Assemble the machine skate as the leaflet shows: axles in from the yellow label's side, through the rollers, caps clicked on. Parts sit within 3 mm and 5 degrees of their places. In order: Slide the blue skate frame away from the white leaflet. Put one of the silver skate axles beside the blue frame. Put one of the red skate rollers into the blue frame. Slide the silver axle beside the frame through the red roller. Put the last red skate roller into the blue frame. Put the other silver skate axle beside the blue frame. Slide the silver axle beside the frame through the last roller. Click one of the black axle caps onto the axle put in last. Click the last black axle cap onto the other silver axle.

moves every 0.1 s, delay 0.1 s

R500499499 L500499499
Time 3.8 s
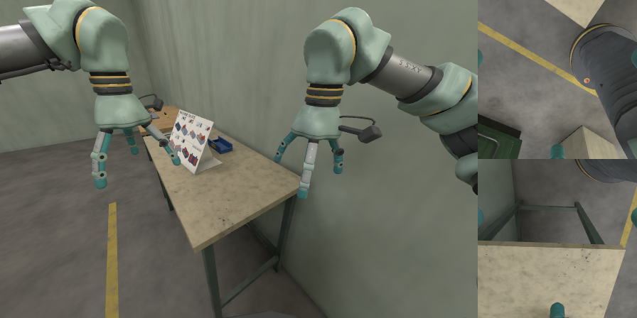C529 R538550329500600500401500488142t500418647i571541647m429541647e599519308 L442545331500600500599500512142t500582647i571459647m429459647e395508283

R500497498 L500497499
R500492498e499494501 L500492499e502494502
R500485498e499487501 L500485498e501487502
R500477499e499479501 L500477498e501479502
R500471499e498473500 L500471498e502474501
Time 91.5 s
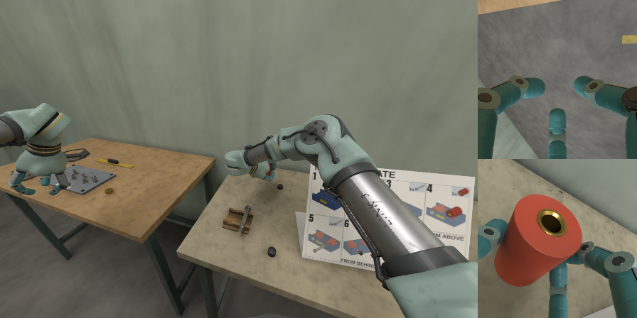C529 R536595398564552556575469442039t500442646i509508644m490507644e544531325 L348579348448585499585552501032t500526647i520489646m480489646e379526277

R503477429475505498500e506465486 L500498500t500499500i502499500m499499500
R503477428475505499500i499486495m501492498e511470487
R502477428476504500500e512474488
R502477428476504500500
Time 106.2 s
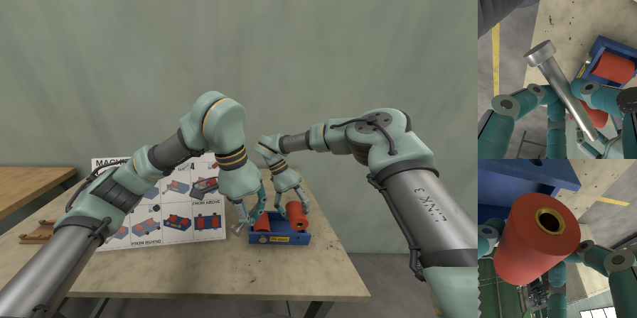C529 R553601347550576458584446501039t500440646i510506644m490506644e568528323 L510577317528596496427524564008t500523646i506496646m495496647e435558316

L554551489490474491500e533558494
L552551489490474491500e529554490
L550552489490474491500e523548488
L548551490491475491500e522547485
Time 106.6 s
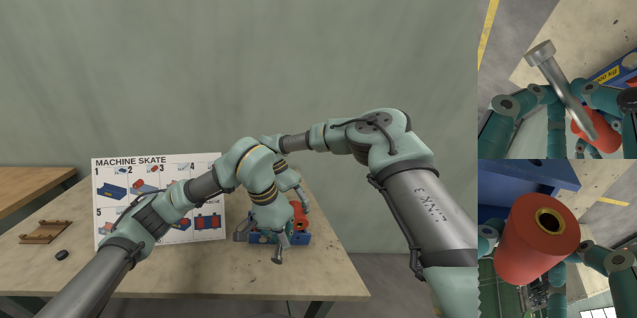C529 R553600347550576458584446501039t500440646i510506644m490506644e567527323 L530594314539592496414538534008t500523647i506496646m495496647e448577314

L544548492491478492500
L531541499494484494500
L516532505497491497500e505525489
L505518506499496499500e499512495
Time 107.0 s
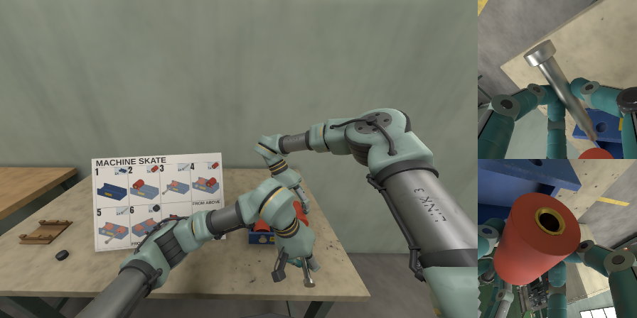C529 R553600347550576459584446501039t500440646i510506644m490506644e567528323 L546611311549587498413549506008t500523647i506496646m495496647e456593309

Le497503499
L499501500
hold
L499498499
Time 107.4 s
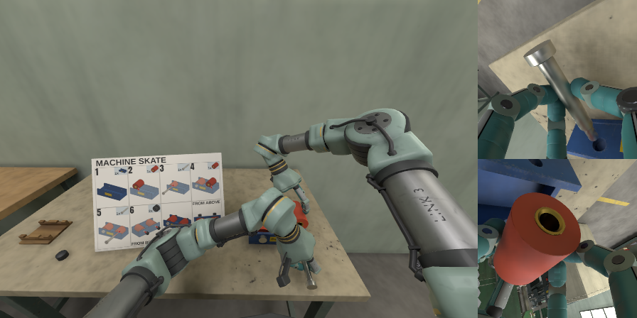C529 R553600347550576458584446501039t500440646i510506644m490506644e567528323 L548617313550587499413550502008t500523647i506496646m495496647e456596308

hold
hold
R498497498 L497498499
R497497498 L497498499
L497498499
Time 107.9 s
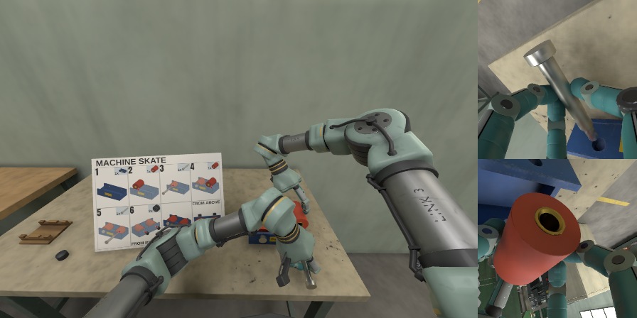C529 R553600347550576458584446501039t500440646i510506644m490506644e567528323 L547617313549587499413549502008t500523647i506496646m495496647e456596308

R498497499
hold
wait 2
R499501498 L500498500500499500500
R498504498 L500498502
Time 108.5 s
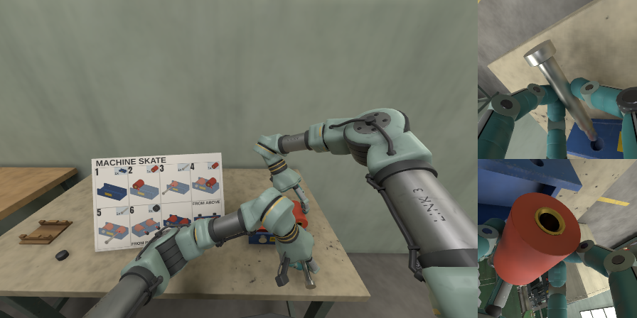C529 R552600347550576458584446501039t500440646i510506644m490506644e567528324 L547617313549587499413549502008t500523647i506496646m495496647e456596308

R498507498 L500498503500499499500
R499508499 L499498503
R499510499 L499498503
R499512499 L499498503
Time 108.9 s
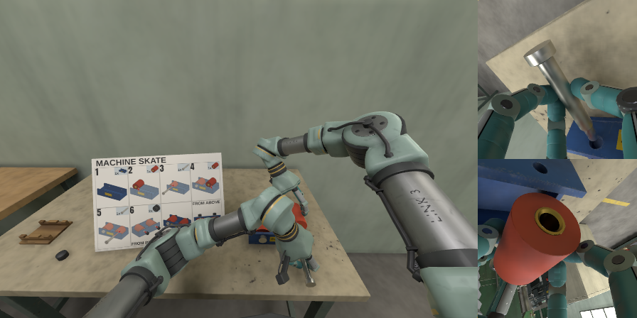C529 R552603347550576458584446501039t500440646i510506644m490506644e567530324 L547617315550587499413550501008t500523647i506496646m495496647e456596308

R499512498 L499498503
R499510497 L499498503
R499510498 L499498503
R498513499 L499498503
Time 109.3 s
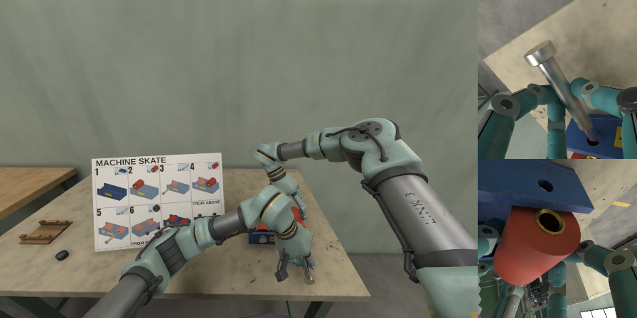C529 R552608347550576458584446501039t500440646i510506644m490506644e567533325 L547617316550586499414550501008t500523647i506496646m495496647e456596308

R499514499 L499498503
R499511499 L499498503
R499506498 L499498502
hold
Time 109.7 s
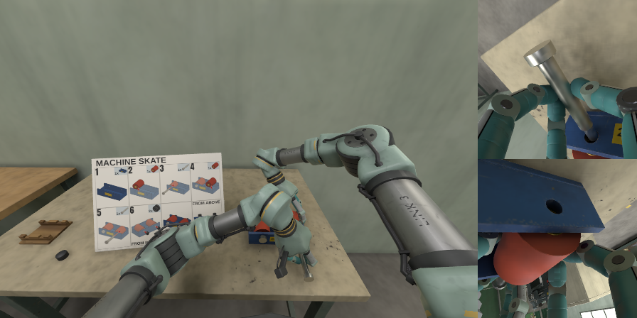C529 R552613347550576458584446501039t500440646i510506644m490506644e567537326 L547617318550587499413550501008t500523647i506496646m495496647e456596308

hold
hold
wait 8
R499497499500499500500 L499498500
R499496499 L499497503
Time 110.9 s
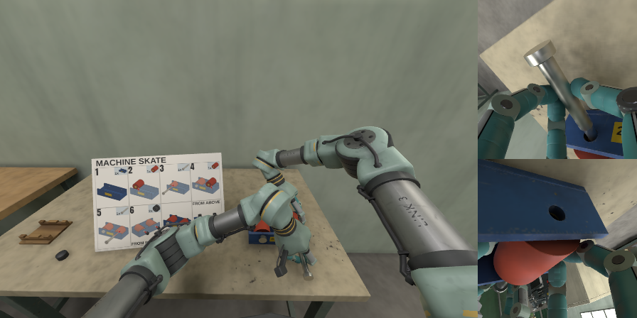C529 R552614347550576458584446501039t500440646i510506644m490506644e567537326 L547617318550587499413550501008t500523647i506496646m495496647e456596308

L499497505
L499497505
R500497498 L499497505
L499497505
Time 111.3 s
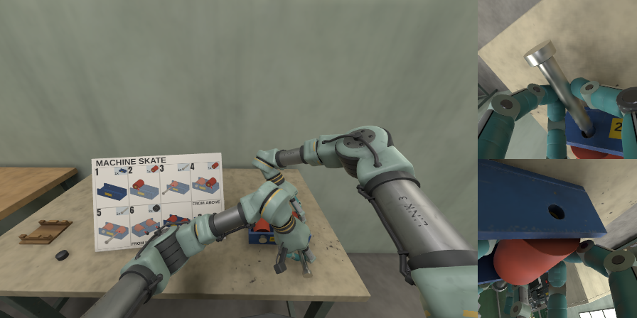C529 R552614347550576459584446502039t500440646i510506644m490506644e567537326 L547617320550587499413550501008t500523647i506496646m495496647e456595308

L499498504
L499499503
hold
L500499501e499494503
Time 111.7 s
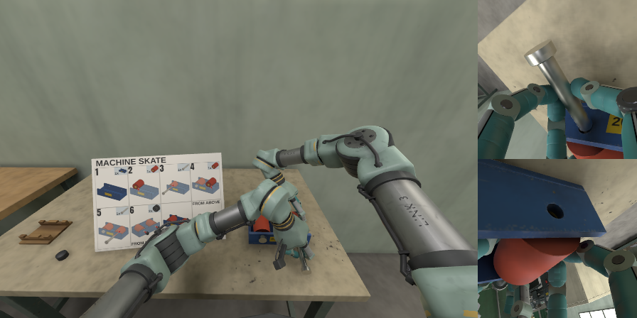C529 R552613347550576459584446502039t500440646i510506644m490506644e567537326 L547617322550587499413550501008t500523647i506496646m495496646e456595308

L500499502e498492504
L499498504e497491504
L498498504503498500500
L498498503506497500500
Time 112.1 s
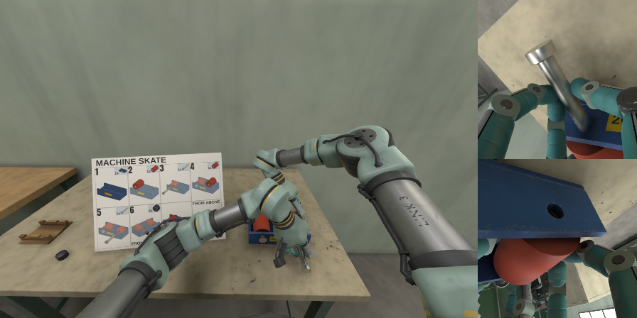C529 R552613347550576459584446502039t500440646i510506644m490506644e567537326 L548617323550587499413550501008t500523647i506496646m495496646e455593309

L499498502510494500500
L499498502513492500500
L499498502515491500500
L499498502516491499500
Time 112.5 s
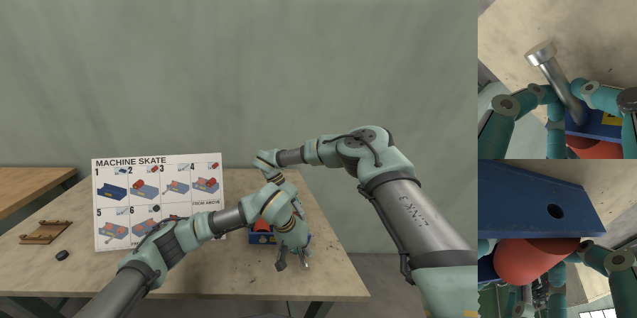C529 R552613347550576459584446502039t500440646i510506644m490505644e567537326 L548617325550586511413550501008t500523647i506496646m495496646e454592310

L499498503513493499500
L499498503508495499500
L499498502504498500500
R499498499 L499498501
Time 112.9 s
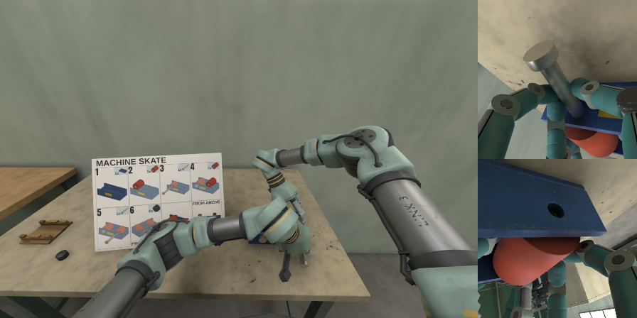C529 R552613347550576459584446502040t500440646i510506644m490505644e567537326 L548617327549583528414550501008t500523647i506496646m496496646e454592310

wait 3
L499498498t500488495i487507491m513509491
Lt500496498i495503497m505503497
L498497496t500501500i501500500m499500500
L497495492501501500500t500502500i502499500m498499500
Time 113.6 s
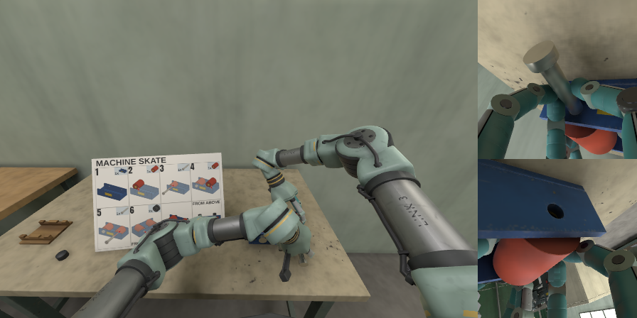C529 R552613348550576459584446502040t500440646i510506644m490505644e567537326 L548617327548582529413550502009t500523647i507496646m495496647e454592310

L494492482503505501500t500503500i502499500m498499500
L493490472505510503500t500504500i503498500m497498500
L495491463506514504500t500510500i515491500m484492500
L498493459507516504500t500517500i522487500m476487500
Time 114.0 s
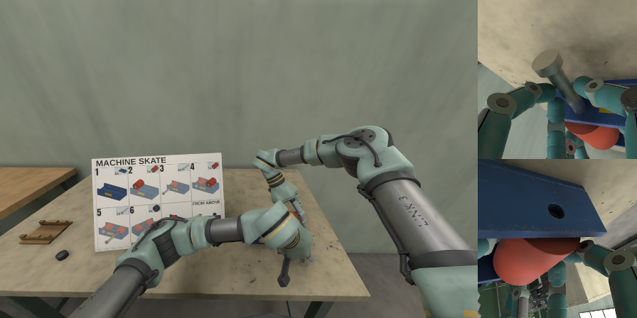C529 R552613347550576459584446502040t500440646i510506644m490505644e567537326 L546615322549582530413549507016t500527647i509495647m493494647e453591310

L505497461508517504500t500517500i522488500m476487500
L510500467508517505500t500509500
L516502478507515504500t500500499i507496500
L518503488505512503500t500495500
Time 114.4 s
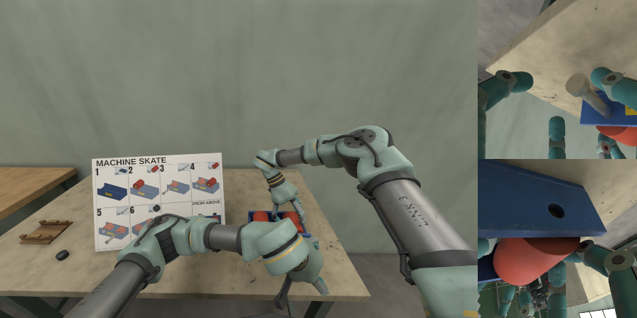C529 R552613348550576459584446502040t500440646i510506644m490505644e567537326 L548614309550582527414543529063t500545647i532482647m468481647e455587312

L515502498m499500500
L509501505502504501500
L503500509502504501500
L500500511504507502500
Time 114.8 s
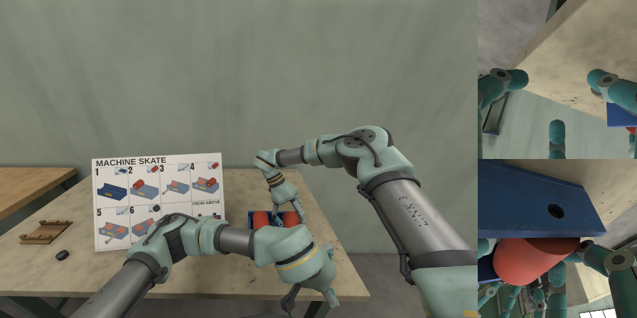C529 R552613348550576459584446502040t500440646i510506644m490505644e567537326 L553615308550582526417538540064t500540647i534480647m465480647e459586311

L499500515505508502500
L499500519506509502500e491488505
L499500521506508502500e490484506
L498501520505508502500t500503500e489484506
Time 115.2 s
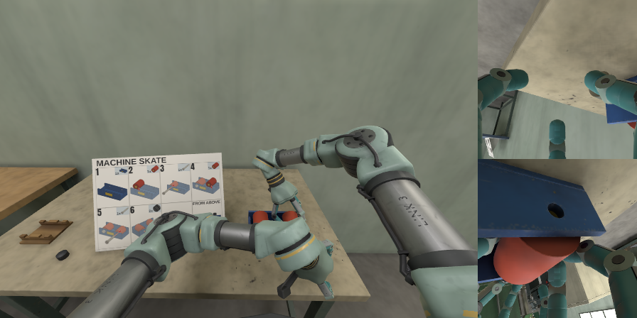C529 R552613348550576459584446502040t500440646i510506644m490505644e567537327 L554615313551582525420533550063t500538647i534480647m465480647e457583313

L498500513e493492503
R499497498500499500500 L498499505502503501500e496498501
R499497498 L499498500
hold
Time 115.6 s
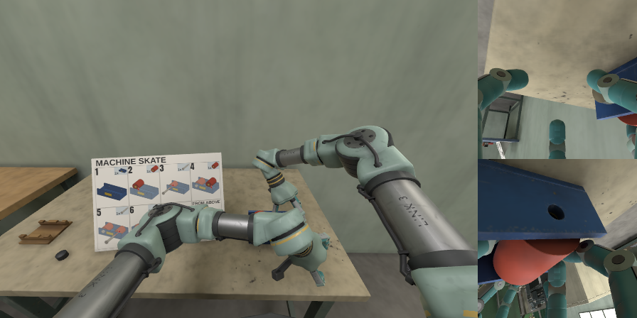C529 R552613347550576459584446502040t500440646i510506644m490505644e567537326 L553616317550583525423530556064t500540646i534480647m465480647e456580313

Lt500501500
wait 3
L499498500
L499499502
L499499504
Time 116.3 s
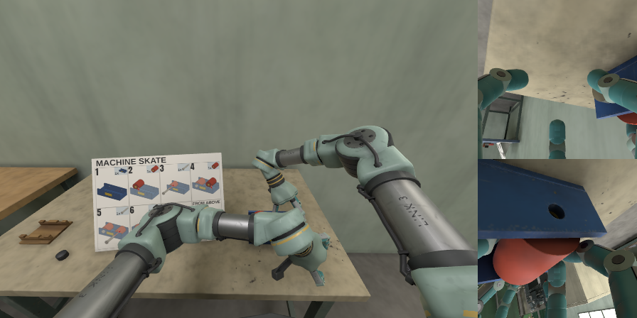C529 R552613347550576459584446502040t500440646i510506644m490505644e567537326 L553616318550583526423530556064t500541646i534480647m465480647e456580313

L500499505
L500498506
L500498506t500500501
L499498505
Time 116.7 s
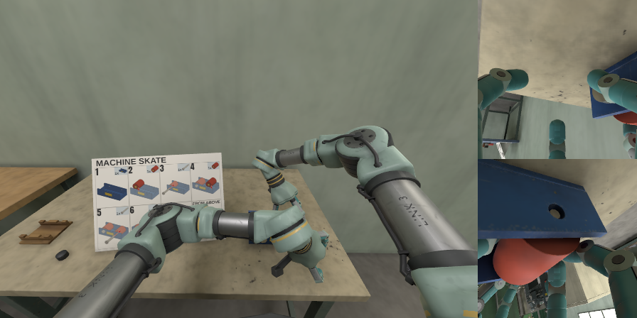C529 R552613347551576459584446502040t500440646i510506644m490505644e567537326 L553616319550583525423530556064t500540646i534480647m465480647e456580313

L499499505
L499499505
L500499505
L500499505t500501500
